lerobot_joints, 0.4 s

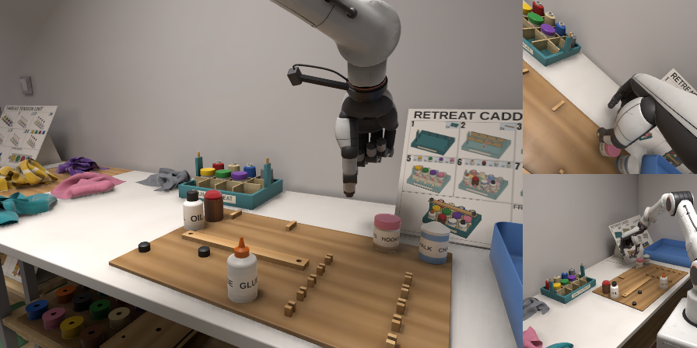R joints 48 50 64 24 57 -89, 649 -488 127, 0 -1 -100, 100 6 0, 36, tips 22 27 176, 22 106 178, 9 62 105, -14 57 94, -31 55 85. Torso joints 511. Base. Camera -17 -573 298, 89 38 -23, 39 -92 -1
{"j1.pos": 48.5, "j2.pos": 50.0, "j3.pos": 63.6, "j4.pos": 23.9, "j5.pos": 56.7, "j6.pos": -89.2, "grip.pos": 27, "thumb_x.pos": 21.8, "thumb_y.pos": 26.7, "thumb_z.pos": 176.2, "index_x.pos": 21.6, "index_y.pos": 106.5, "index_z.pos": 177.9, "middle_x.pos": 9.0, "middle_y.pos": 61.8, "middle_z.pos": 105.1, "ring_x.pos": -13.8, "ring_y.pos": 57.1, "ring_z.pos": 93.8, "little_x.pos": -30.6, "little_y.pos": 55.4, "little_z.pos": 84.9, "t1.pos": 510.7, "forward.pos": 0.0, "left.pos": 0.0, "turn_left.pos": 0.0}

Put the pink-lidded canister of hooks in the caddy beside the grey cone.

{"j1.pos": 54.3, "j2.pos": 60.6, "j3.pos": 45.7, "j4.pos": 18.2, "j5.pos": 70.6, "j6.pos": -96.7, "grip.pos": 26, "thumb_x.pos": 21.3, "thumb_y.pos": 27.2, "thumb_z.pos": 176.2, "index_x.pos": 21.5, "index_y.pos": 106.2, "index_z.pos": 177.9, "middle_x.pos": 8.9, "middle_y.pos": 62.0, "middle_z.pos": 104.6, "ring_x.pos": -13.8, "ring_y.pos": 57.2, "ring_z.pos": 93.5, "little_x.pos": -30.3, "little_y.pos": 55.8, "little_z.pos": 84.5, "t1.pos": 510.7, "forward.pos": -0.1, "left.pos": -0.2, "turn_left.pos": 0.0}
